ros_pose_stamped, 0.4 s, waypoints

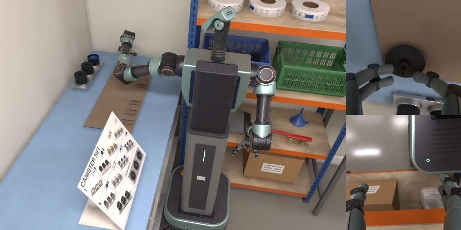R 149 -259 527, 0 0 -100, 0 100 0, 126, tips 0 -75 146, 12 74 147, -12 74 147. L 488 638 882, 11 31 -94, -99 1 -11, 30, tips 0 24 129, 12 -23 131, -12 -23 131. Base. Camera -1307 15 2070, 75 10 -66, 17 -99 3
right_pose: {position: {x: 0.1495, y: -0.2593, z: 0.5272}, orientation: {x: 0.000, y: 1.000, z: 0.001, w: 0.002}}
right_gripper: {position: 0.1261}
right_thumb: {thumb_x: 0.0000, thumb_y: -0.0749, thumb_z: 0.1456}
right_index: {index_x: 0.0115, index_y: 0.0736, index_z: 0.1467}
right_middle: {middle_x: -0.0115, middle_y: 0.0736, middle_z: 0.1467}
left_pose: {position: {x: 0.4879, y: 0.6381, z: 0.8821}, orientation: {x: -0.700, y: 0.693, z: 0.073, w: 0.153}}
left_gripper: {position: 0.0298}
left_thumb: {thumb_x: 0.0000, thumb_y: 0.0238, thumb_z: 0.1293}
left_index: {index_x: 0.0115, index_y: -0.0233, index_z: 0.1306}
left_middle: {middle_x: -0.0115, middle_y: -0.0230, middle_z: 0.1306}
base: {forward: 0.0000, left: 0.0000, turn_left: 0.000}

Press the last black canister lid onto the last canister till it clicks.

right_pose: {position: {x: 0.1490, y: -0.2601, z: 0.5270}, orientation: {x: 0.000, y: 1.000, z: 0.000, w: -0.001}}
left_pose: {position: {x: 0.4885, y: 0.6380, z: 0.8698}, orientation: {x: -0.700, y: 0.694, z: 0.073, w: 0.153}}
left_gripper: {position: 0.0302}
left_index: {index_x: 0.0115, index_y: -0.0230, index_z: 0.1305}
left_middle: {middle_x: -0.0115, middle_y: -0.0231, middle_z: 0.1306}
base: {forward: 0.0002, left: 0.0002, turn_left: 0.000}
